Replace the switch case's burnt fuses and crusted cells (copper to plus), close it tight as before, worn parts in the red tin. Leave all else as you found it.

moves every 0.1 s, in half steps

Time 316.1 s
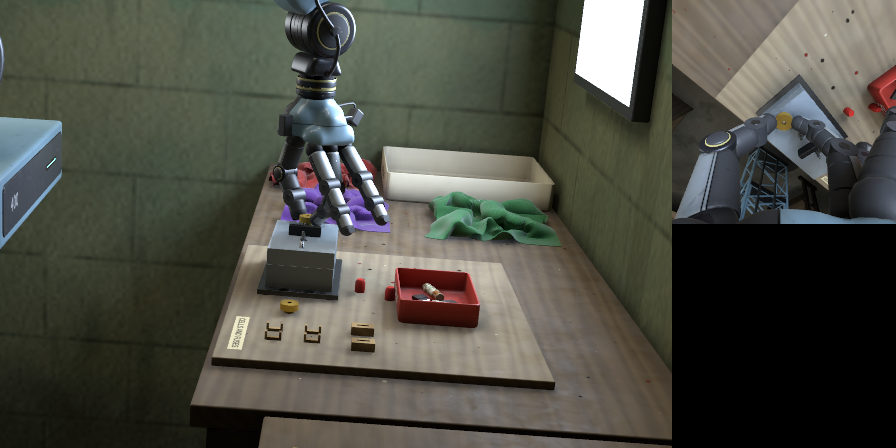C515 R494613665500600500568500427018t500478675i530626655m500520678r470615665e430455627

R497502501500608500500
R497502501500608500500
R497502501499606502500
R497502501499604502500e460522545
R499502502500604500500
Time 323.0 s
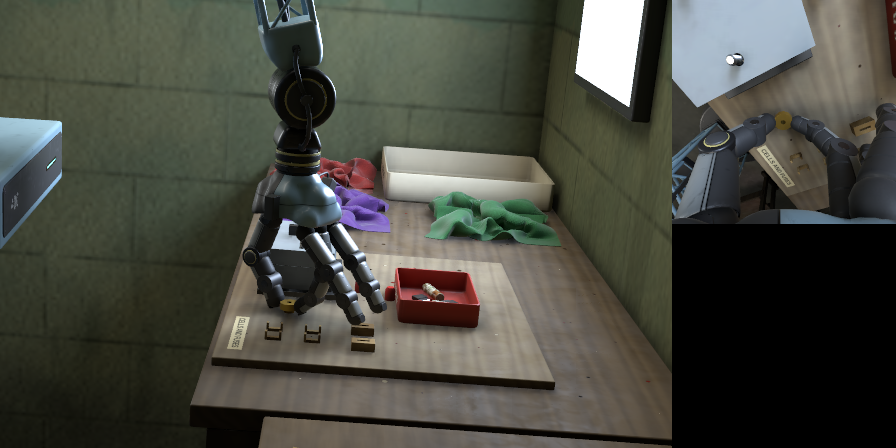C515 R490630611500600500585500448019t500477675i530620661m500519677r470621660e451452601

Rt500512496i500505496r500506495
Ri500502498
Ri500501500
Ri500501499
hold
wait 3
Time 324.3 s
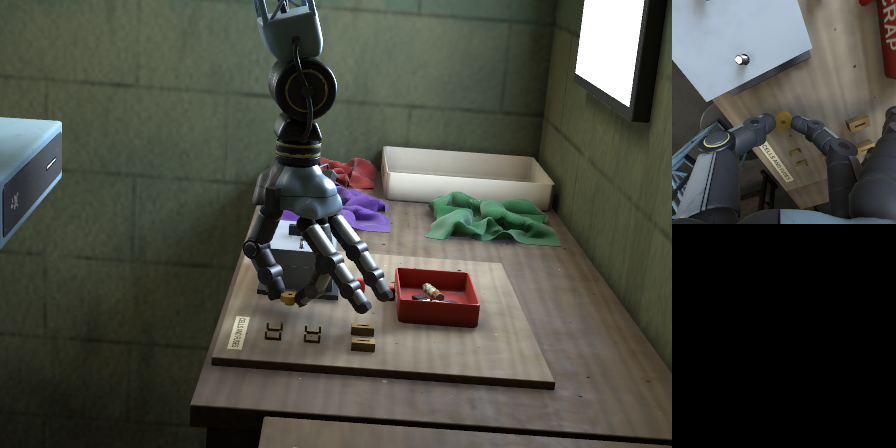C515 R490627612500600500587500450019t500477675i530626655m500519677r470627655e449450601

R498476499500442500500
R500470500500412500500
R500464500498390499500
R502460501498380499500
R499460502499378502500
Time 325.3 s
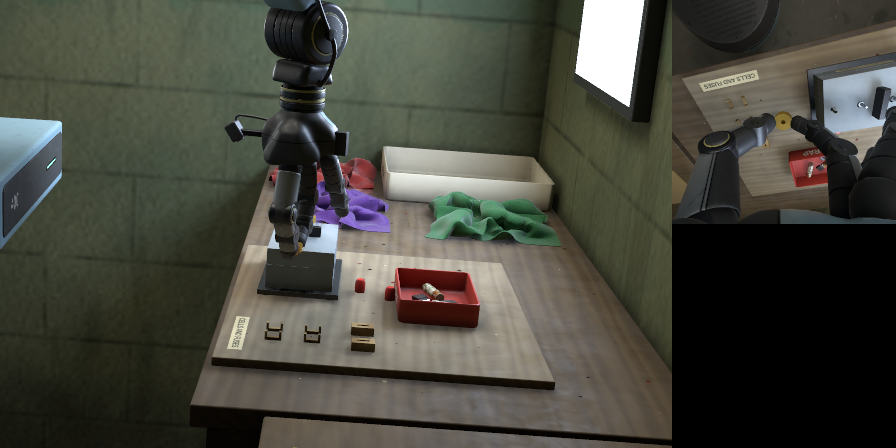C515 R490609613500600500519500598019t500477675i530626655m500519677r470627655e444441575

R500470511498396499500e496492464
R502470513498398499500e499496468
R502472518499398502500e504498465
R503474520499396502500e509504463
R505480527500394500500
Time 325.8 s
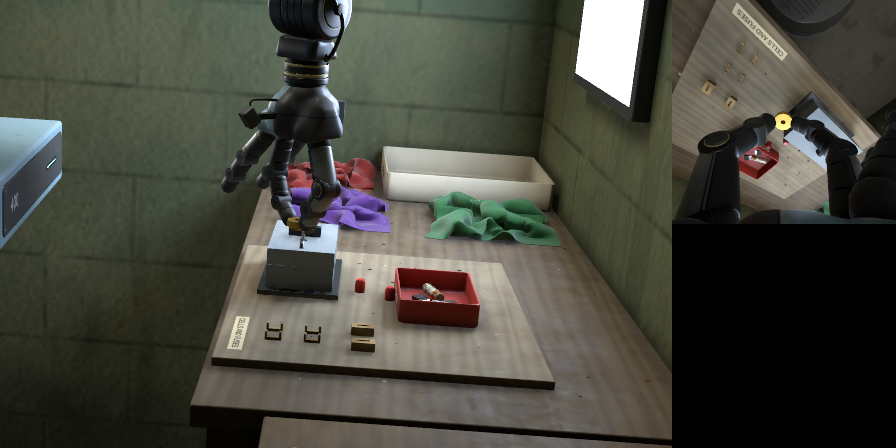C515 R491602618500600500432500573019t500477675i530626655m500519677r470627655e444440566

R504486531500390500500
R505494534500390500500
R505498534500390500500
R504502536500390500500
R504502536500390500500
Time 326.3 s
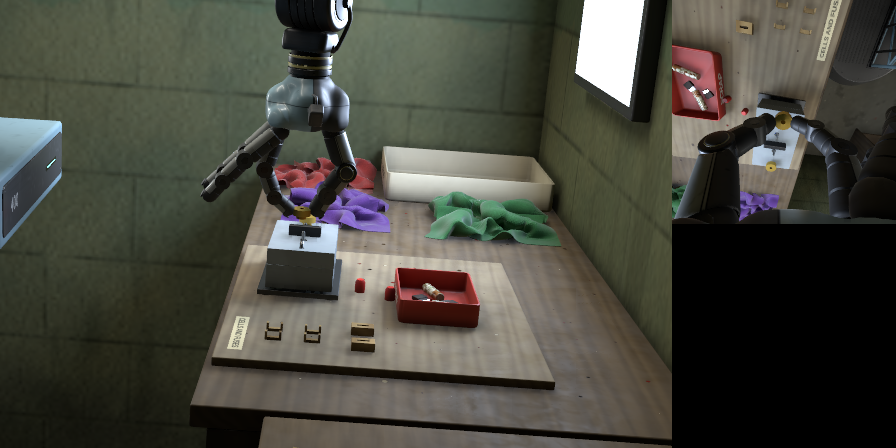C515 R492600627500600500402500482019t500477675i530626655m500519677r470627655e453445558

R505502534500396500500
R503504527500410500500
R503506520501432498500
R502506513500458500500
R500504506500480500500
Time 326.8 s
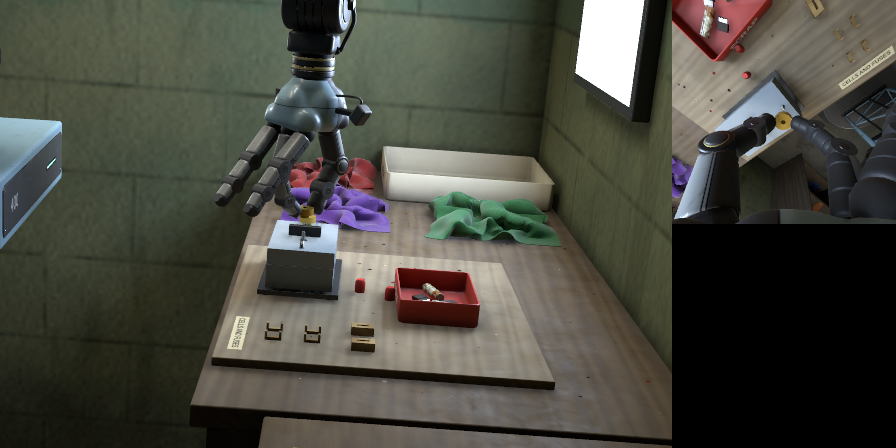C515 R493602632500600500431500427019t500477675i530626655m500519677r470627655e464453553

hold
R499500497503498499500
hold
R500500500500500500500
hold
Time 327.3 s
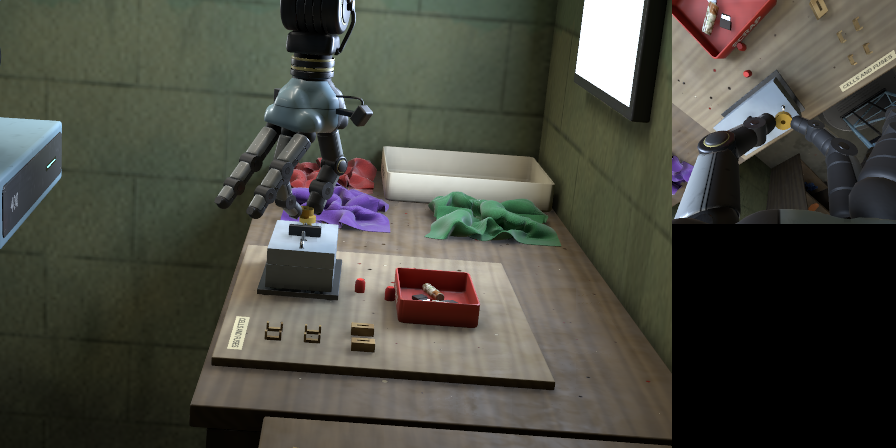C515 R493602632500600500433500426019t500477675i530626655m500519677r470627655e464453553

hold
hold
R497518501
R499534504
R499536504
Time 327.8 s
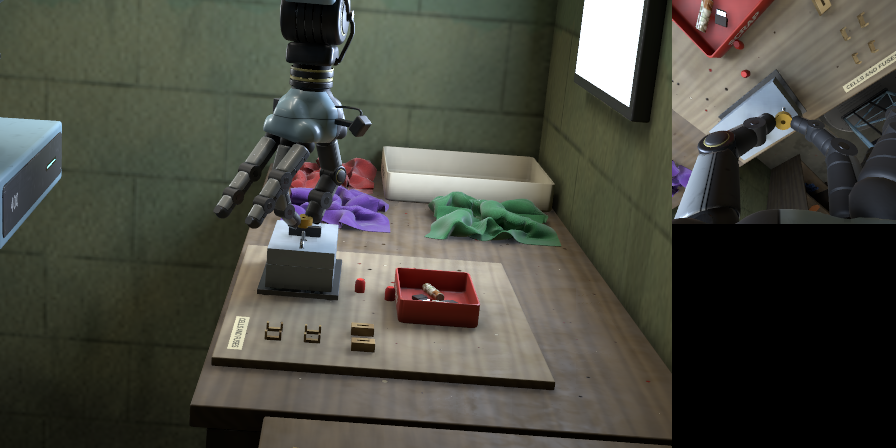C515 R493606633500600500433500426019t500477675i530626655m500519677r470627655e466455555

R499526502
R498518499
R500514500
R500510500
R500506500
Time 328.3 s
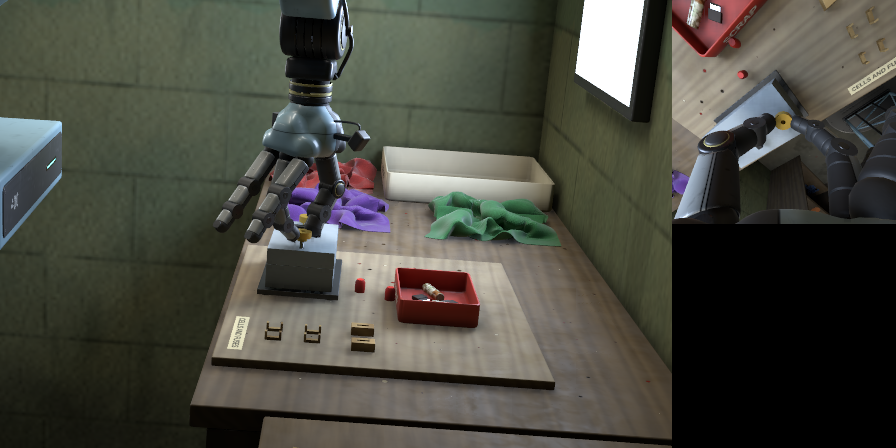C515 R492611633500600500433500426019t500477675i530626655m500519677r470627655e469457557

R500504500
hold
R500502500
hold
hold
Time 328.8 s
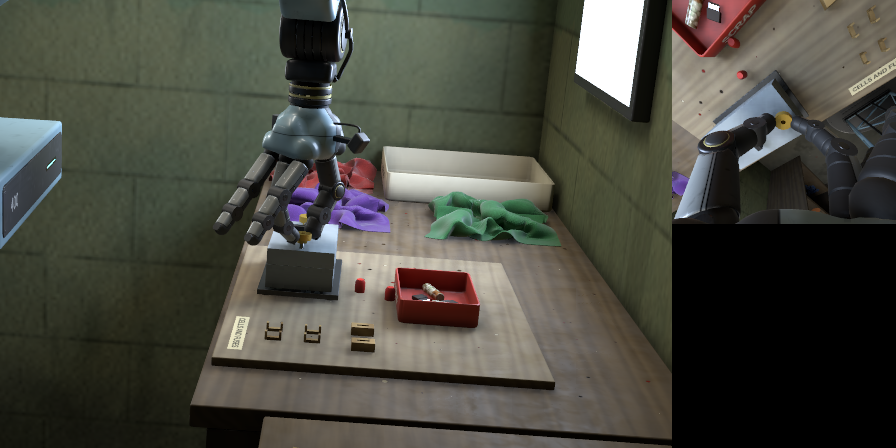C515 R493611633500600500433500426019t500477675i530626655m500519677r470627655e469457557

hold
R500502500
R500504500
R500506500
R500506500
Rr500502498
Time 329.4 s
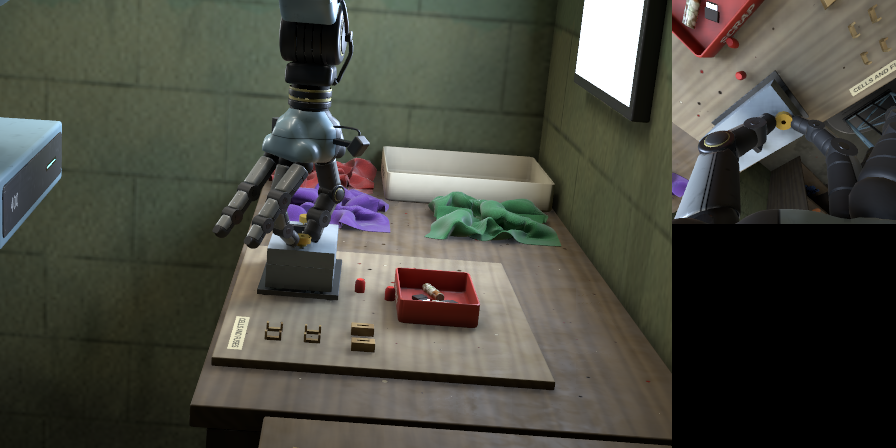C515 R493612633500600500433500426019t500477675i530626655m500519678r470627654e470458557

R499504502
hold
hold
R500502500500540500500
R500504500500582500500
R499504502500604500500
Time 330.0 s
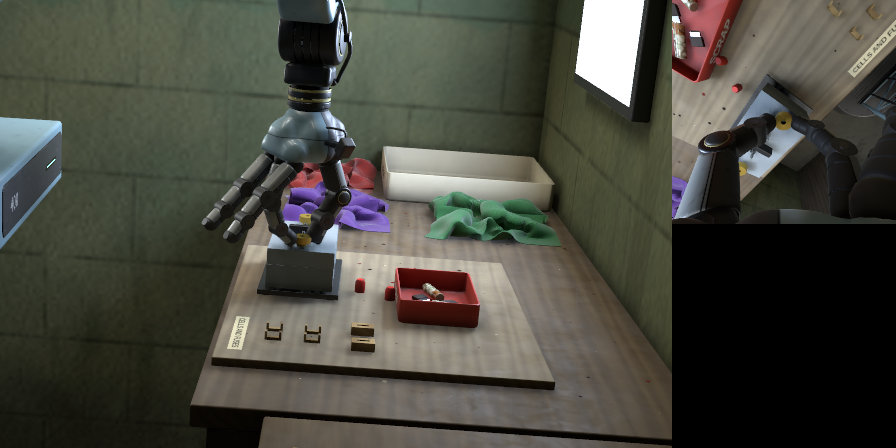C515 R492612633501600500411500455018t500477675i530626655m500519677r470628653e467456561

R502502501501606503500
R500502500501606503500
R500502500500606500500
R500502500500608500500
R500502500500610500500
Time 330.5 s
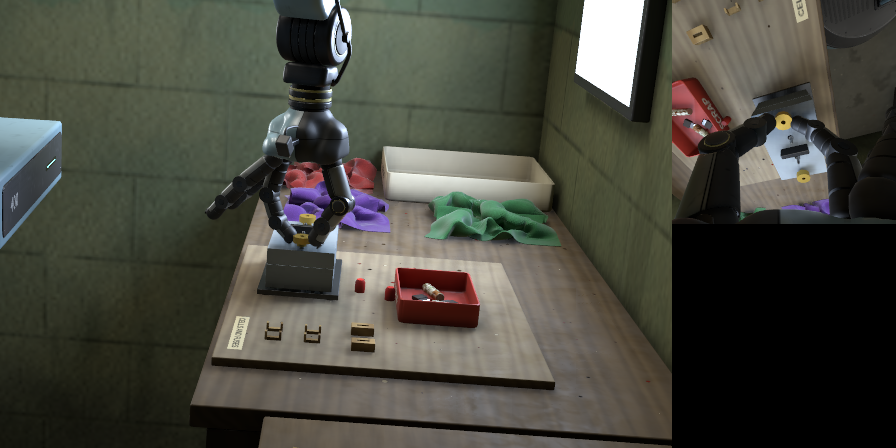C515 R493612633500600500412500547018t500477675i530626655m500519677r470628653e459450572

R500502500500610500500
R500502500500610500500
R498502499502612501500
R498502499502614501500
R498502499501614503500
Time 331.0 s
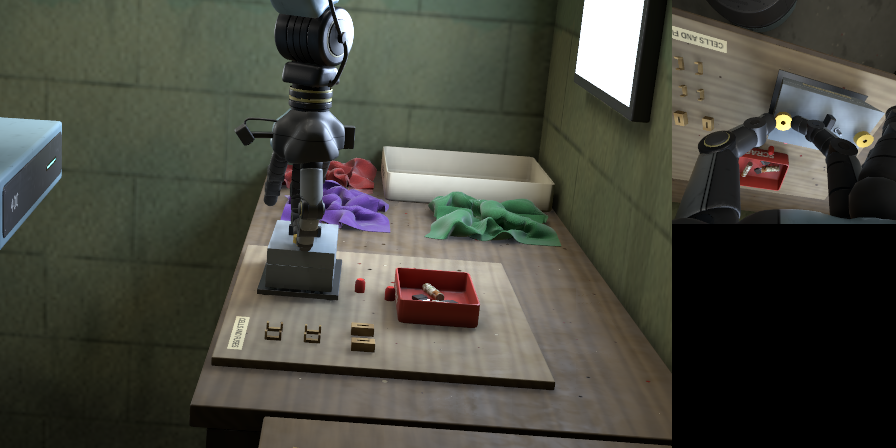C515 R493613633500600500492500600018t500477675i530626655m500519677r470628653e451446583

R498502499499614502500
R498502499500614500500
R497502501500614500500
R497502501502614501500
R497502501502614501500
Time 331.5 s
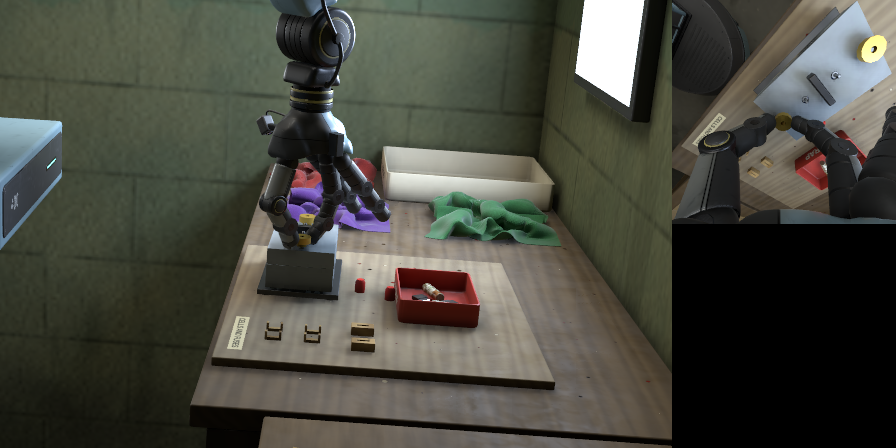C515 R493613633500600500581500559018t500477675i530626655m500519677r470628653e445445594

R496500501500614500500
R497500501499614502500
R497502501499614502500
R497502501500614500500
R497500503500614500500
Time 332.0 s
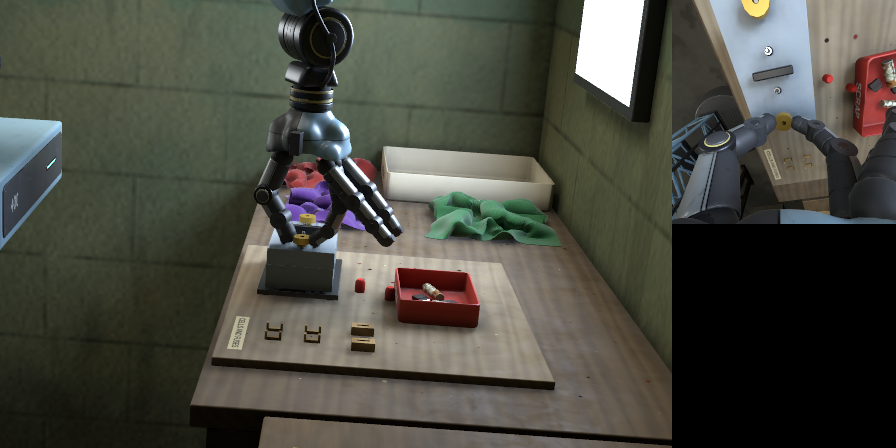C515 R493613632500600500592500461018t500478675i530626655m500519678r470628653e438445604

R497500503500614500500
R497502503500612500500
R497502503500612500500
R499502504502614501500
R499502504502612501500
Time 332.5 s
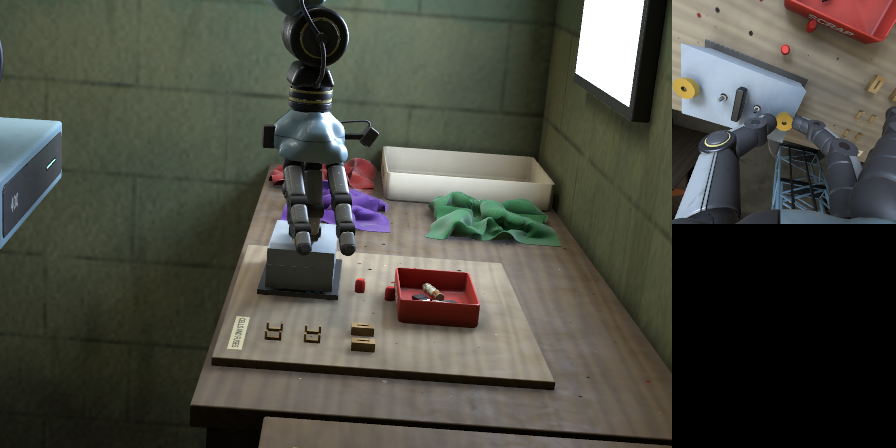C515 R493613632500600500516500401018t500478675i530626655m500520678r470628653e430447615

R499500504500610500500e468516554
R499502502499610502500
R499502504500608500500
R499502502500608500500
R499502502500606500500
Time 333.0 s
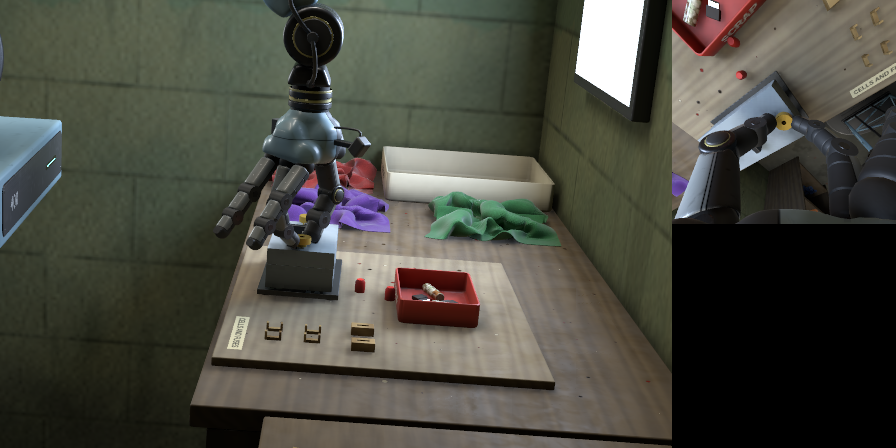C515 R493613633500600500427500432018t500478675i530626655m500519677r470628653e422451627

R501502503502598501500
R499500502502562501500
R499500502500524500500
hold
R499502502500500500500
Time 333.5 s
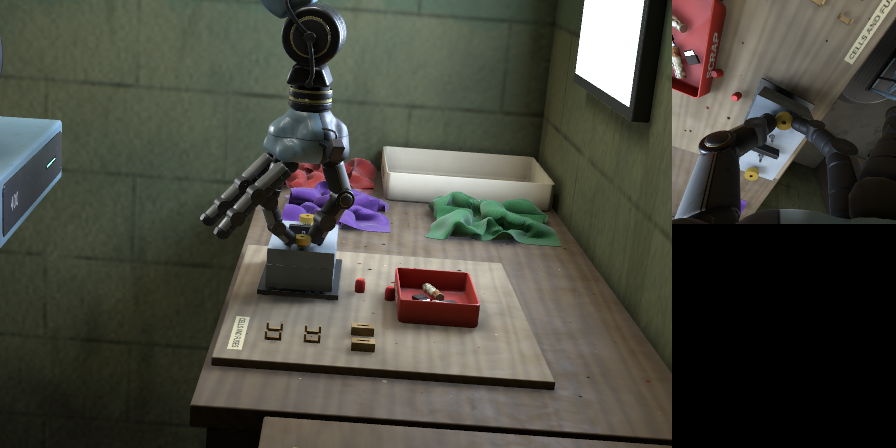C515 R493613633500600500407500463018t500478675i530626655m500519678r470628653e419454633

Rt500508497m500485494
R499500502t500503499m500495498
R500496500500492500500t500499500m500501500
R500496500500458500500
R500494500500420500500t500499500
R500494500500398500500t500499500m500501500
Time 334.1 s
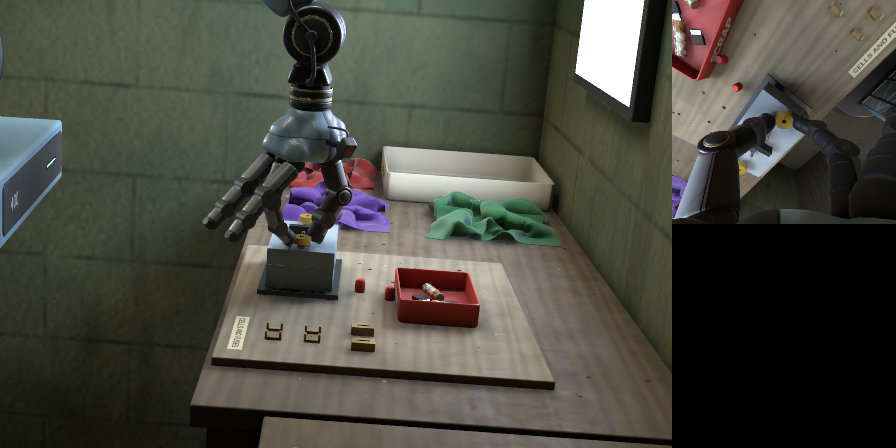C515 R493612633500600500421500439023t500476675i530626655m500522678r470628653e421452629

R500496500500392500500t500497500m500502500
R500500500501392498500t500494500m500506500r500499501
R501500498501392498500t500495500i500499501m500506500r500498502
R500498500500394500500m500504500r500497503
R500498500500394500500t500498500m500501500
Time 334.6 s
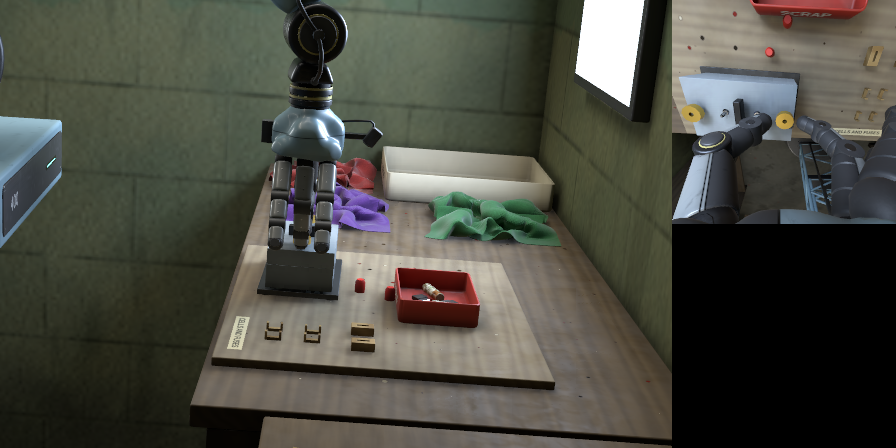C515 R493612633500600500507500400034t500471676i530626656m500528678r470627655e428447617

R500500500500392500500i500499501r500498502
R499500497500390500500
R498500499500390500500
R500500500500390500500
R500498500501388498500
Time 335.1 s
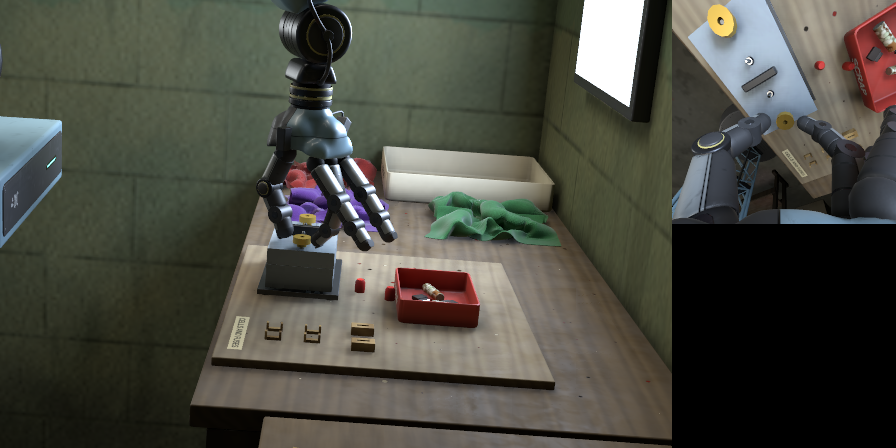C515 R493612633500600500587500451035t500470676i530625657m500528678r470625657e435445607

R500498500501388498500
R500500500500388500500
R501500498500388500500
R501500498500388500500
R499500497500388500500
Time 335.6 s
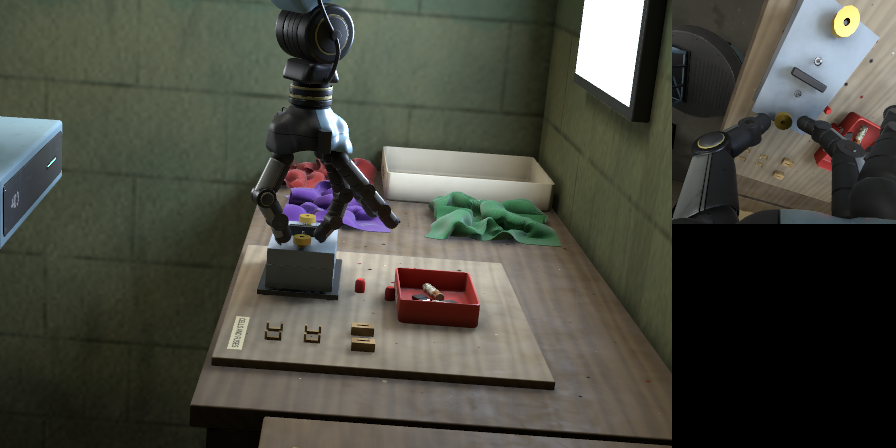C515 R493612633500600500587500549035t500470676i530625657m500528678r470625657e442444596

R500500500498388499500
R500500500498388499500
R500500500500388500500
R501500498500388500500e526506463
R501500498500390500500
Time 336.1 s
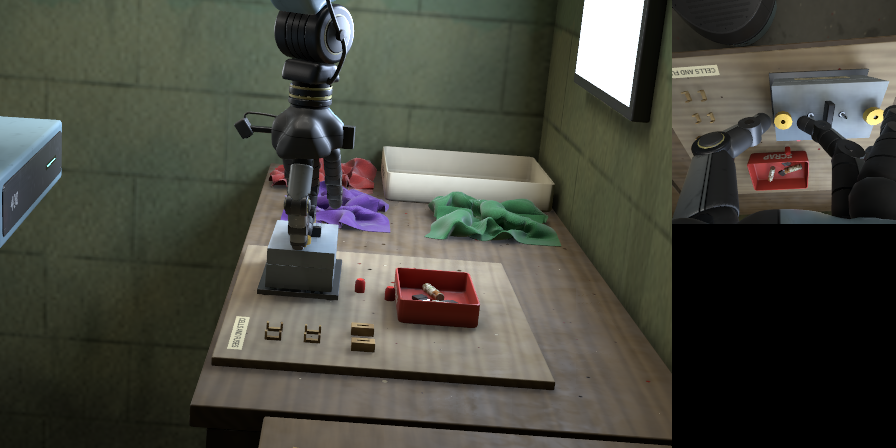C515 R493612633500600500504500600035t500470676i530625657m500528678r470625657e449445586

R497500501500390500500
R500500500500392500500
R501500498500392500500
R500500500500394500500
R500500500500394500500
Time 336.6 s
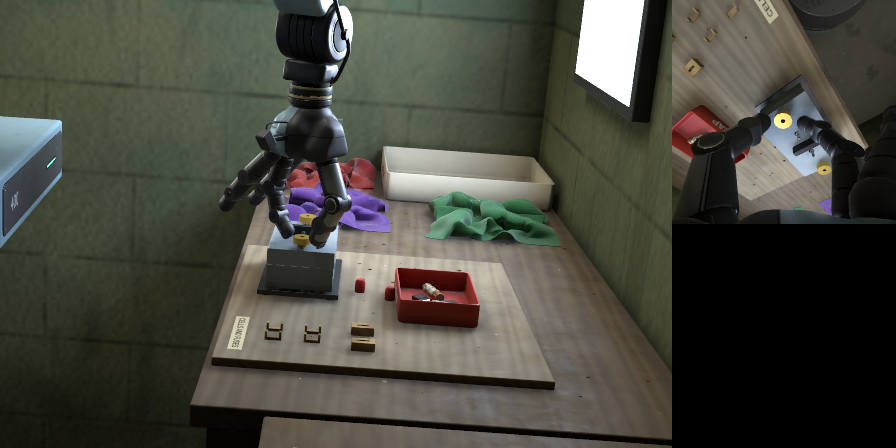C515 R493611633500600500419500558035t500470676i530625657m500528678r470625657e457448575

R500502500498392499500
R500500500500394500500
R498500499500396500500
R501502498500398500500
R500506500500398500500
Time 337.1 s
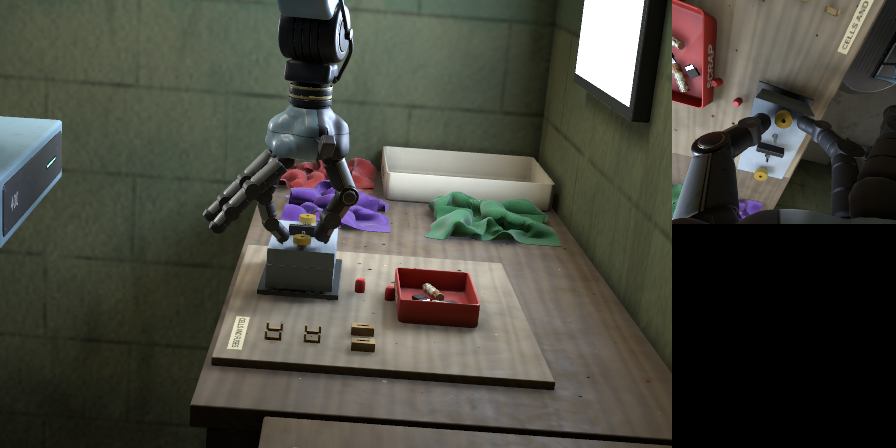C515 R493612633500600500406500467035t500470676i530625657m500528678r470625657e465453564

R500508500500400500500
R500510500500430500500
R500510500500470500500
R499506502
hold
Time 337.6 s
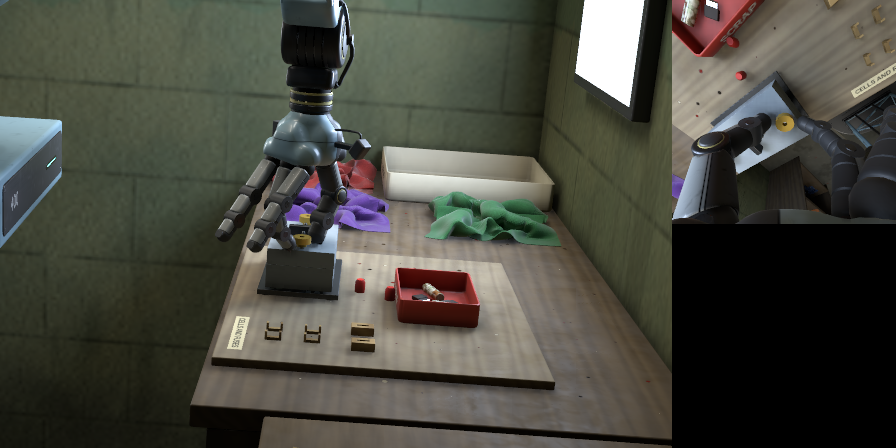C515 R493613633500600500433500425035t500470675i530625657m500528678r470625657e471458558

Rt500499501
hold
Rm500499500
R498500499t500503501m500495500
R497494497t500507500m500492500
Rt500510500m500494500
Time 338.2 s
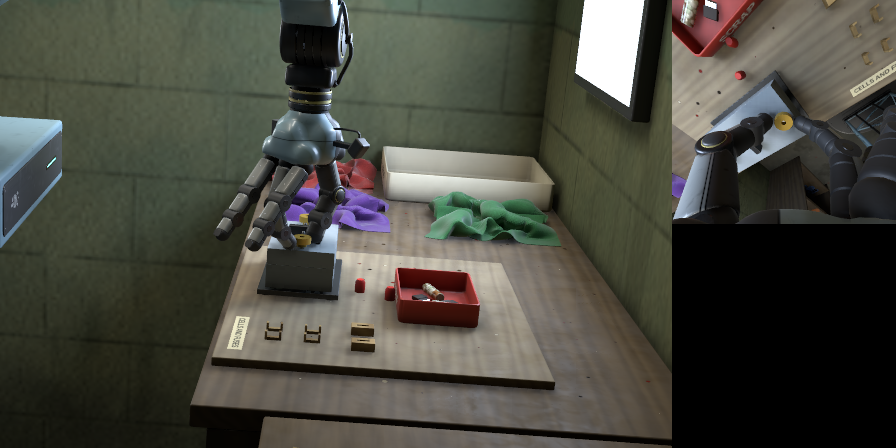C515 R492613633500600500433500426026t500474676i530625657m500523678r470625657e470458558

Rt500504499i500499501m500494498r500499501
R500502500t500506498i500494505m500491497r500496503
Rt500508497i500493506m500489496r500494505
Ri500492506m500489497r500494505
Rt500509497i500492506m500488496r500492506
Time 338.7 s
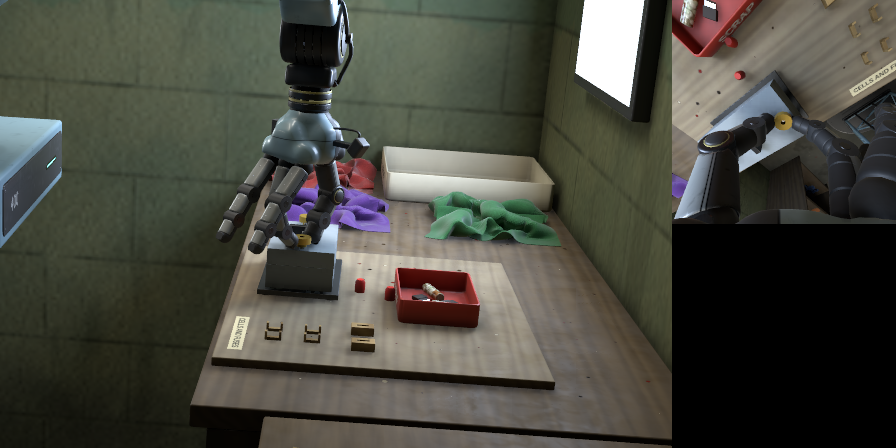C515 R492613633500600500433500426021t500476676i530618662m500520677r470620661e470458558

Ri500505496r500505496
Rm500488496
Ri500508493
Rt500509497i500506495r500503497
Rr500503497
Rr500503497
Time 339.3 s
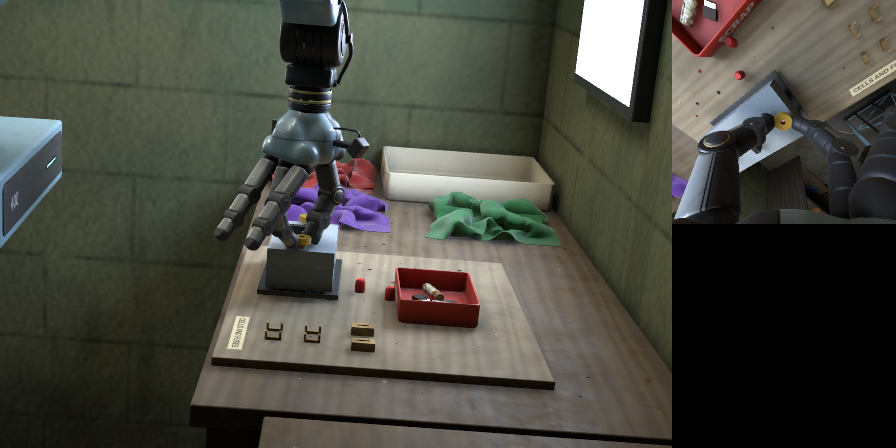C515 R492613633500600500433500426021t500476676i530627655m500520677r470623658e470458558

Rr500503497
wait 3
R500500500500542500500
R500500500500582500500
R500498500500602500500
R501498498500604500500
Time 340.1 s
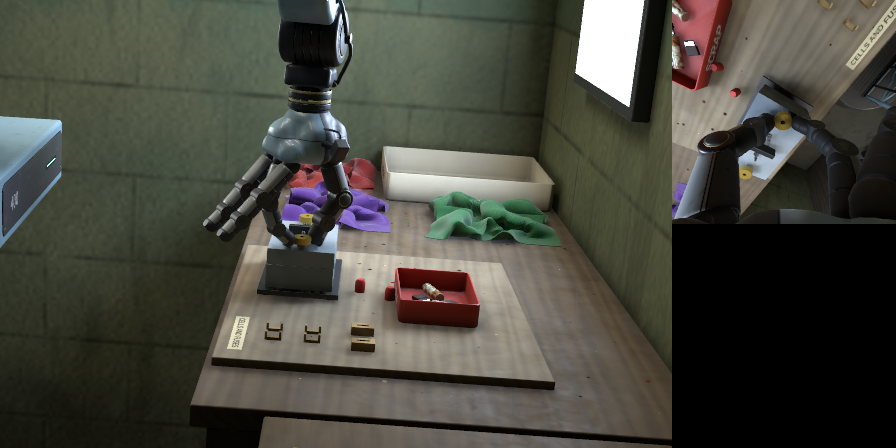C515 R492613633500600500407500464021t500476676i530627655m500520677r470623658e466454564

R501500498500606500500
R501500498500606500500
R499498497500608500500
R499498497500608500500
R499500497500608500500
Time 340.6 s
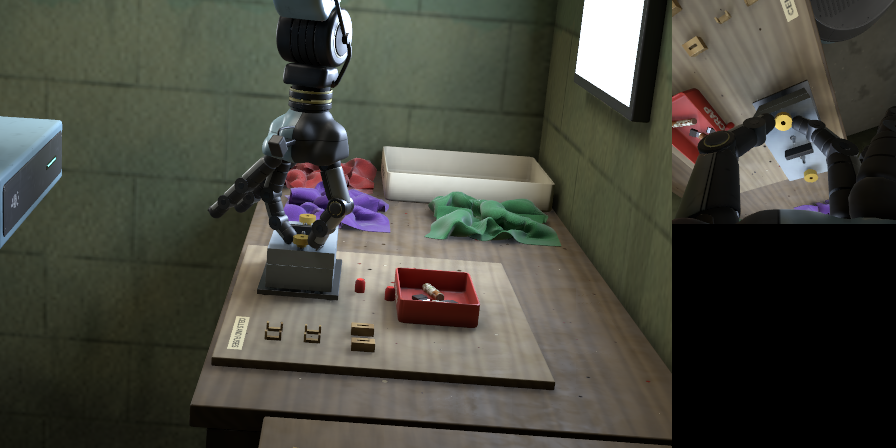C515 R493613633500600500417500556020t500476676i530627655m500520677r470623658e458449575

R499500497500608500500
R498500499500610500500
R498498499500612500500
R498498499500614500500
R498500499502614501500
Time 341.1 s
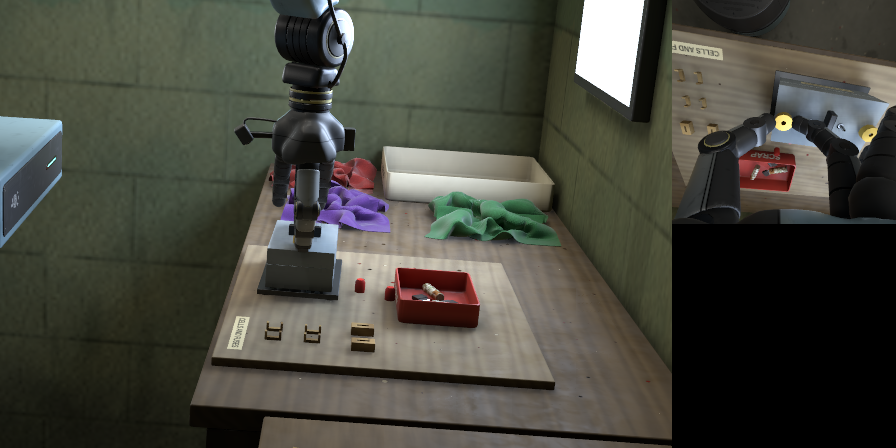C515 R493613633500600500503500600020t500477676i530627655m500520678r470623658e450446586

R498500499502612501500
R496500499499612502500
R498500499499612502500
R498500499500612500500
R498498499500612500500
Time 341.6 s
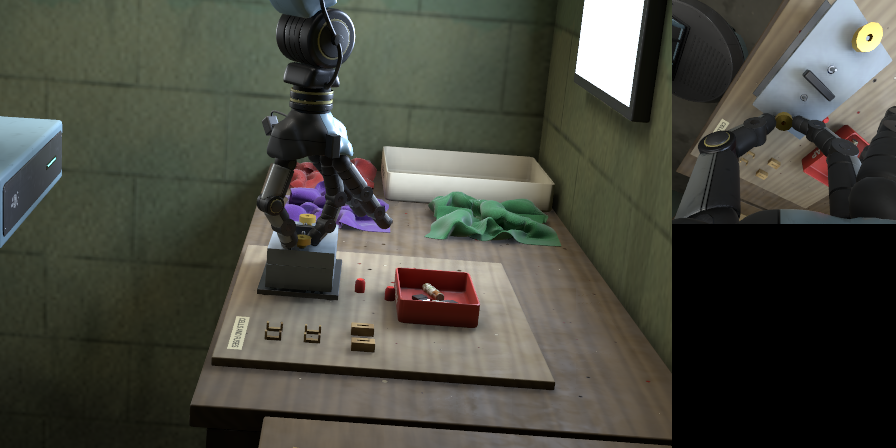C515 R493613632500600500587500550020t500477675i530627655m500520678r470623658e443445596

R497500501500614500500e467502545
R497500501502614501500
R497498501502612501500
R498500499499612502500
R497500501499612502500
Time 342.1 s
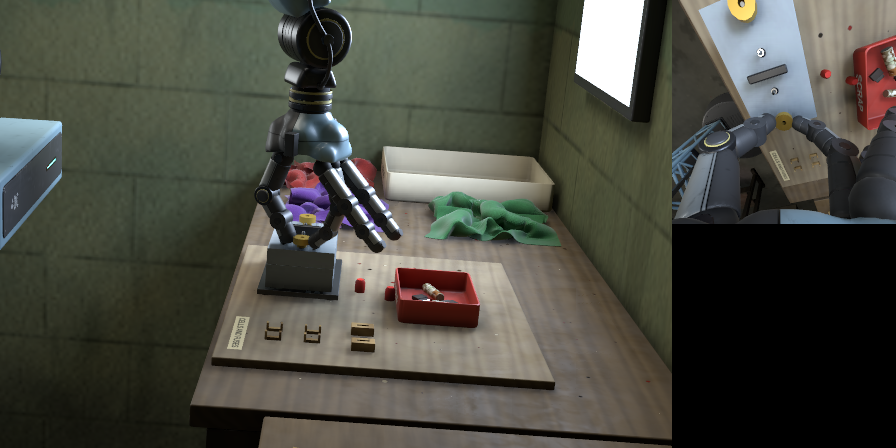C515 R493613632500600500588500452020t500477675i530627655m500520678r470623658e436446607

R497500501500612500500
R498500499500612500500
R499500502500612500500
R500500500499610502500
R500500500502608501500e469514550
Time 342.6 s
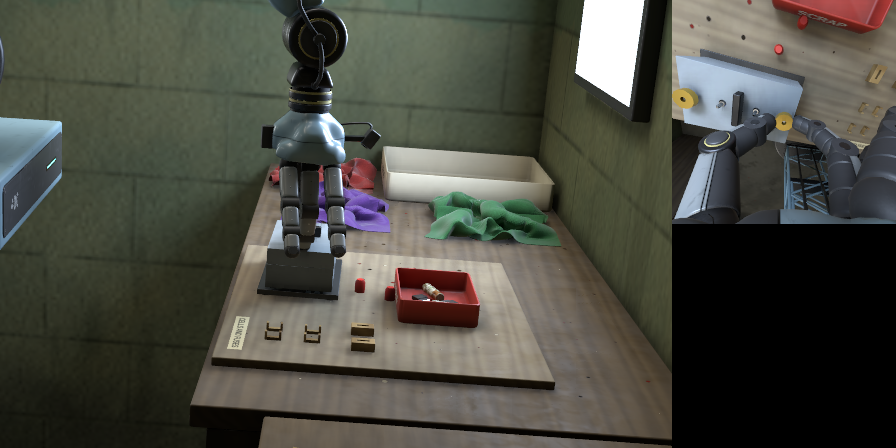C515 R493613632500600500506500400020t500477675i530627655m500520678r470623658e428448618

R500500500500608500500
R498500499500608500500
R500500500500606500500
R500500500500604500500
R500500500500598500500
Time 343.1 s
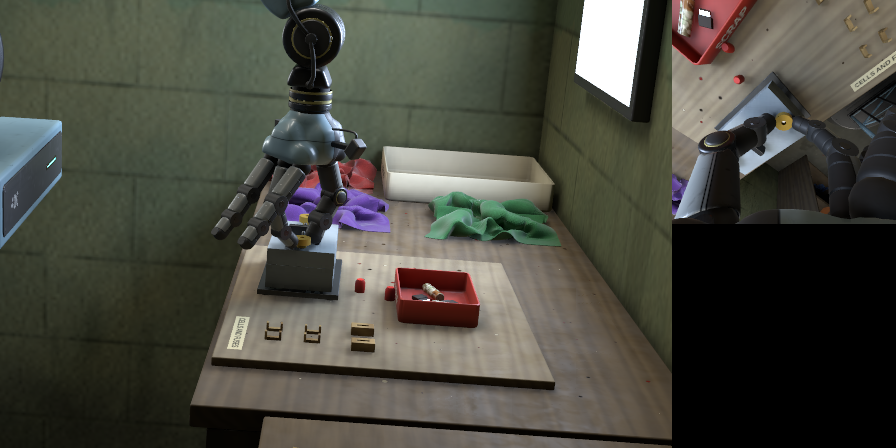C515 R493613632500600500421500439020t500477675i530627655m500520678r470623658e420453631

R498500499500562500500
R499500497500524500500
hold
hold
Rt500506498i500501499m500491497
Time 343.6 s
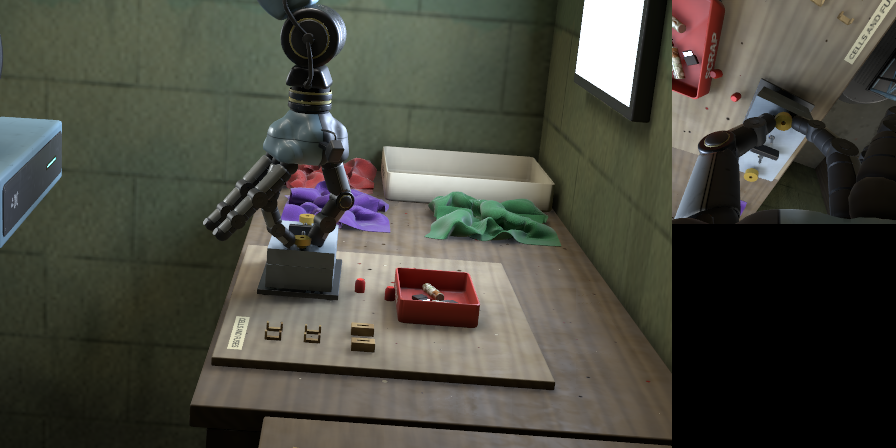C515 R493613632500600500407500463020t500477675i530627655m500520677r470623658e418455635

R501496498500492500500t500502499m500497499r500501499
R500494500500456500500t500499500i500499500m500501500r500501500
R500492500500416500500
R501492498500396500500t500499500m500501500r500501499
R500494500500392500500t500499500i500503497m500501500r500499502
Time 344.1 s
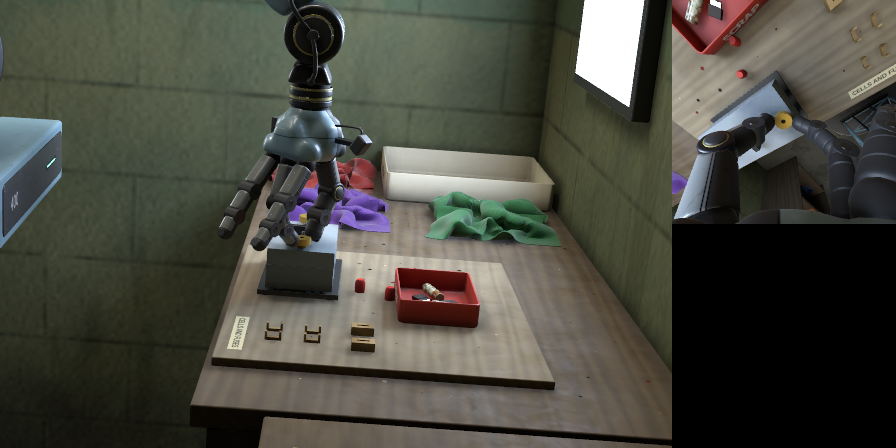C515 R493612632500600500436500424023t500475676i530622660m500522678r470623658e421451628

R500498500500392500500t500497500m500503500r500497503
R500500500501392498500t500495500i500505496m500506500r500500501
R500500500501392498500r500502498
R498498499500392500500i500502498
R500498500500392500500
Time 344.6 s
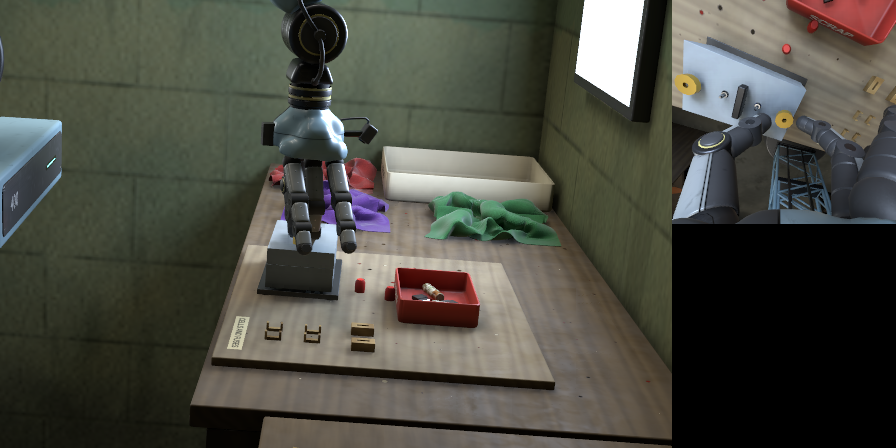C515 R492612632500600500537500407034t500470676i530625657m500527678r470624658e429447616

R500498500500392500500
R500500500500390500500
R500500500500388500500
R501500498500388500500
R501498498500388500500
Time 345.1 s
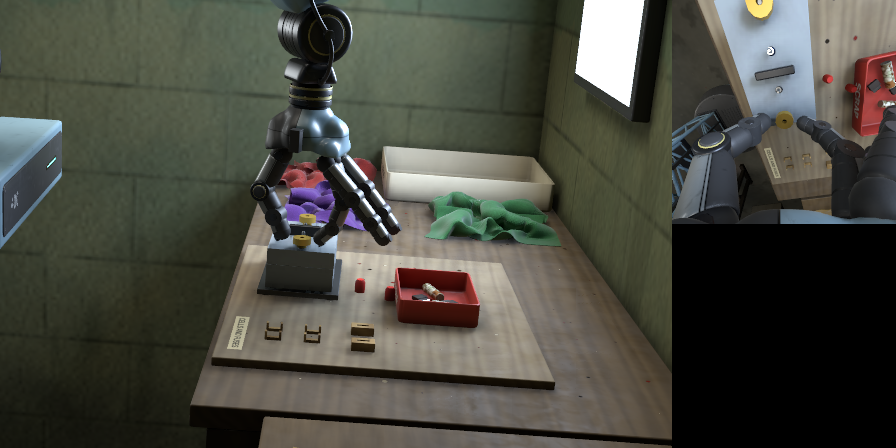C515 R493612632500600500598500482035t500470676i530625657m500528678r470625657e436445605

R500498500500388500500
R500500500500388500500
R499500497500388500500
R499500497500388500500
R500500500500388500500
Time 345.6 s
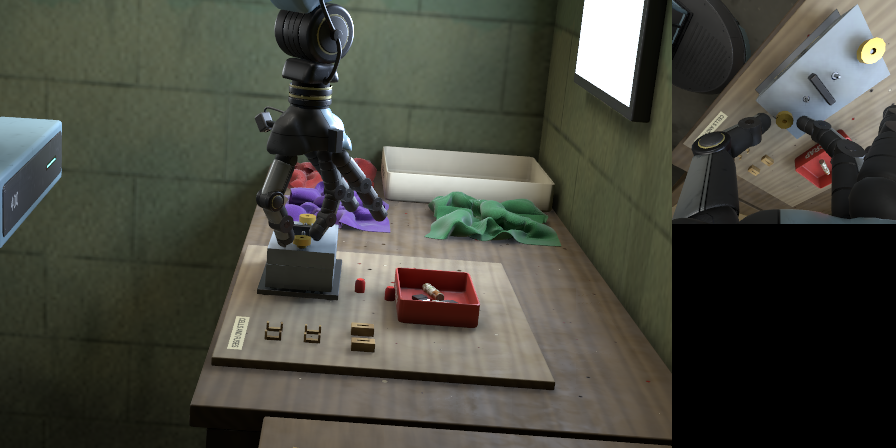C515 R492612632500600500567500575035t500470676i530625657m500528678r470625657e443444595

R500500500500388500500
R500500500500388500500
R500500500500388500500
R500500500500390500500
R501500498500392500500
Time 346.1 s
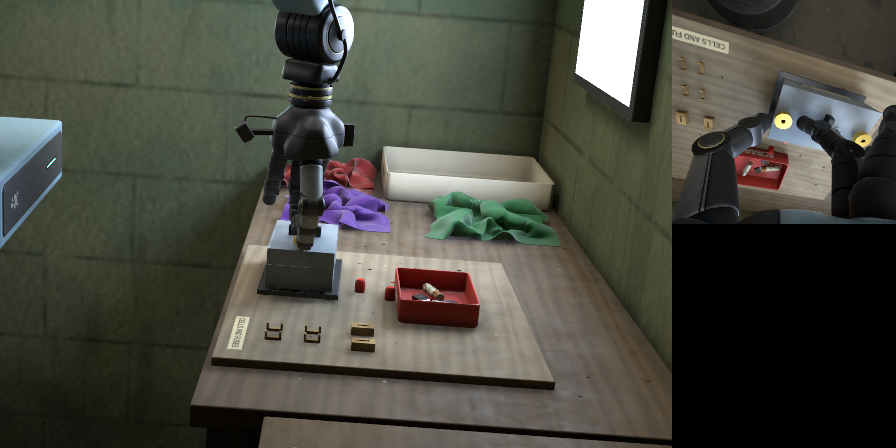C515 R493612633500600500482500598035t500470676i530625657m500528678r470625657e450446584

R499500497500392500500
R500500500500392500500
R500500500500394500500e526512465
R500500500500394500500
R498502499500392500500
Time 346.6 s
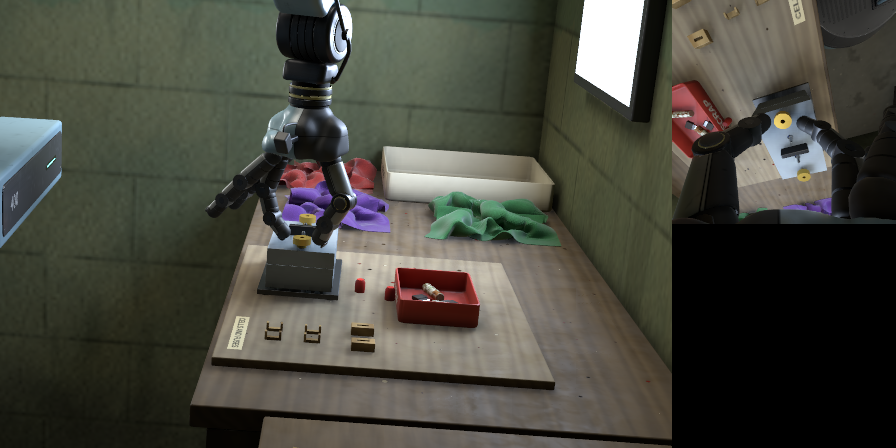C515 R492612633500600500405500531035t500470676i530625657m500528678r470625657e458448574

R500502500500394500500
R501500498500396500500
R500500500501398498500
R500504500501398498500
R500508500500402500500
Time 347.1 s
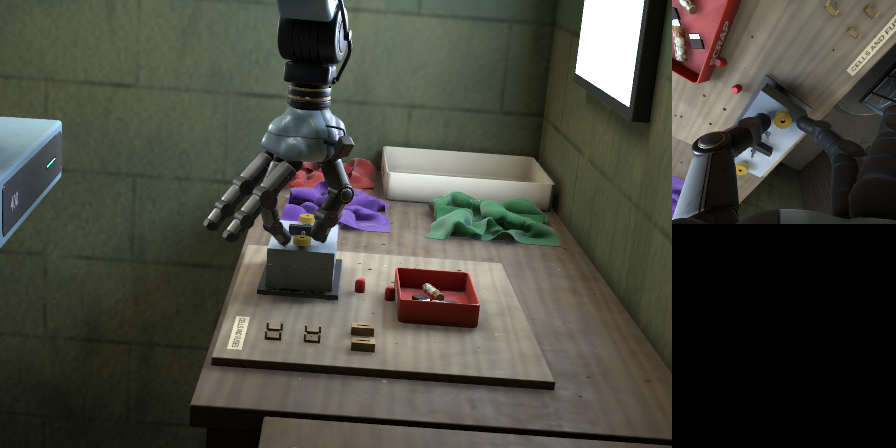C515 R492612632500600500419500441035t500470676i530625657m500528678r470625657e466454562

R500510500500434500500
R500510500500474500500
hold
R500504500
hold
Rt500499501
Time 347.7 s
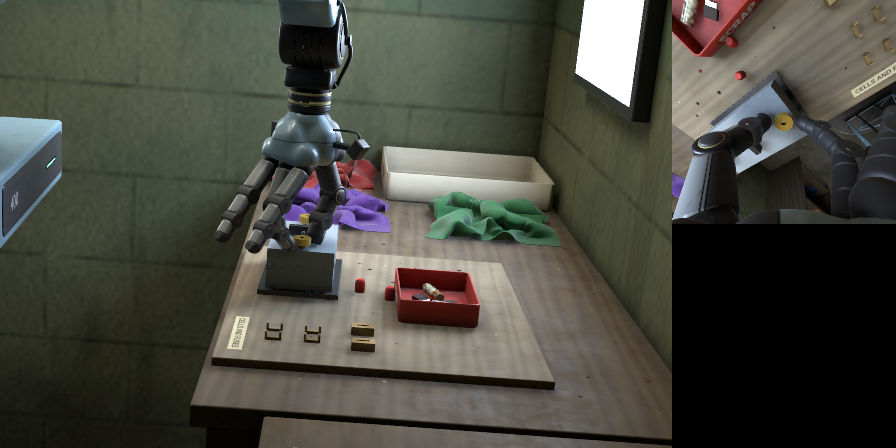C515 R492613633500600501433501426034t500471675i530625657m500528678r470625657e470457559

Rt500500501m500499500
R500498500t500503501m500496500
R500494500t500507500m500492500
Rt500505500m500490500
Rt500505500m500495500
R500502500t500502499m500498499
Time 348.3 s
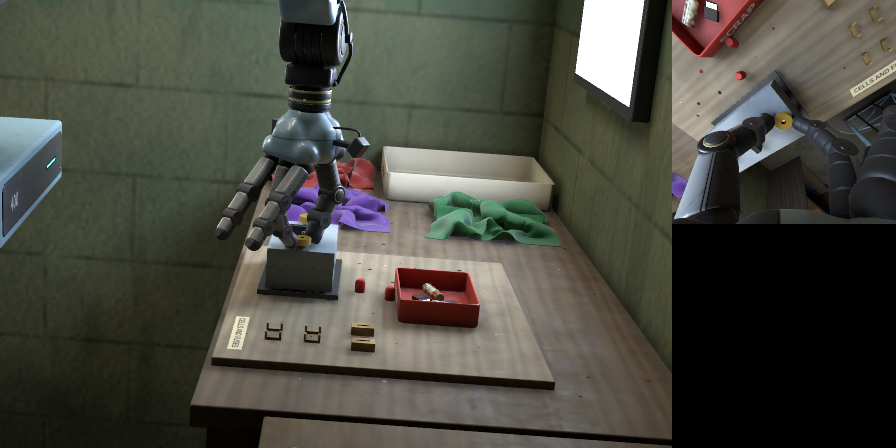C515 R493613633500600500433500426023t500475676i530625657m500521679r470625657e469457559

Rt500508498i500496504m500490496r500496504
Rt500513495i500493506m500481492r500493506
Rt500515494i500493506m500477490r500493506
Ri500504496m500478491r500504496
Ri500506495r500505495
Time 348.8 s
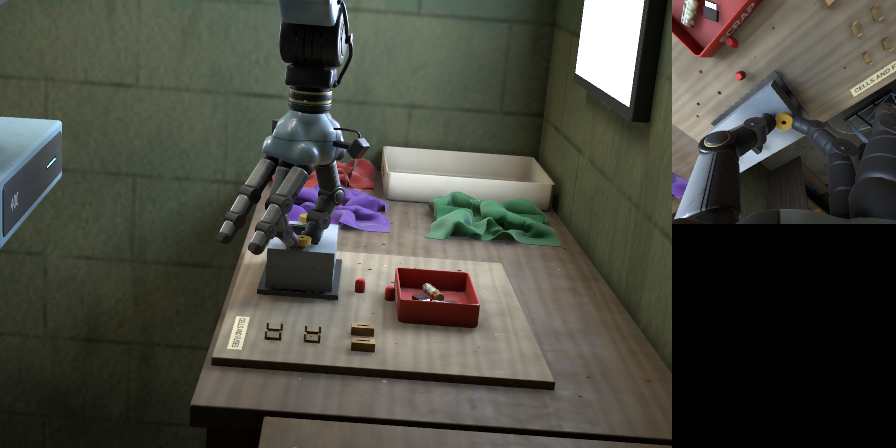C515 R493613633500600500433500426019t500477675i530619662m500520677r470619662e470457559

Ri500506495r500506495
Ri500503497r500504497
Ri500502498
Ri500503497r500501499
hold
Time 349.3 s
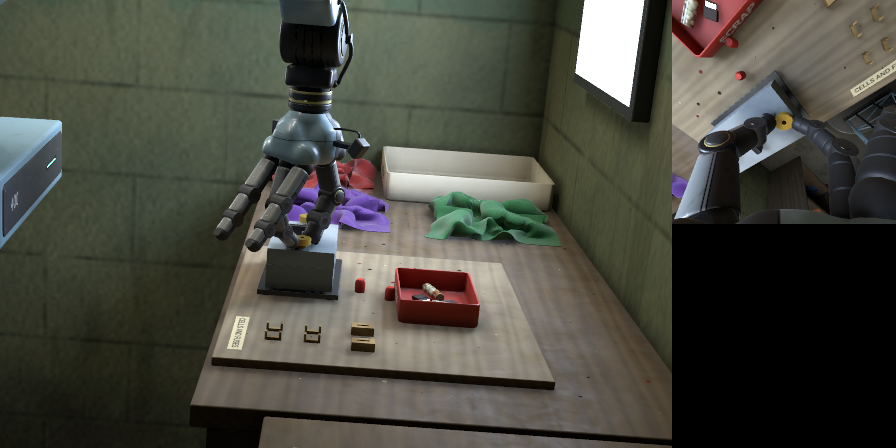C515 R493613633500600500432500426019t500477675i530625657m500520677r470625656e470457559

hold
hold
hold
R500498500500540500500
R500498500500582500500
R500498500500602500500
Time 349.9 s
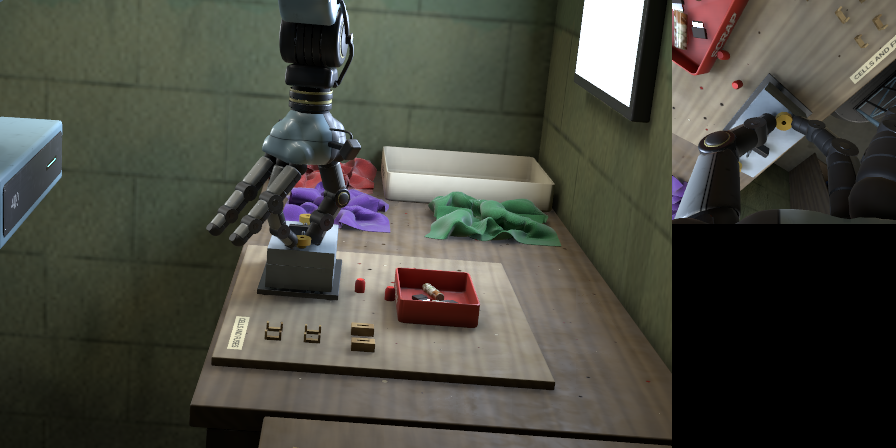C515 R493613633500600500415500448019t500478675i530627655m500519677r470625656e467455563

R500498500500604500500
R500500500500604500500
R498498499500606500500
R498498499502606501500
R499498497502608501500
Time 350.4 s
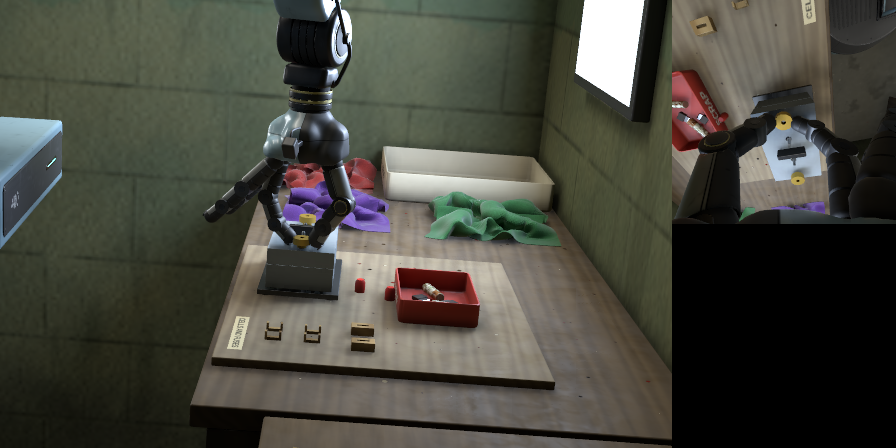C515 R493613633500600500408500539019t500477675i530627655m500519677r470625656e459449574

R498500499500608500500
R498500499499608502500
R498498499499610502500
R498498499500612500500
R498498499500612500500
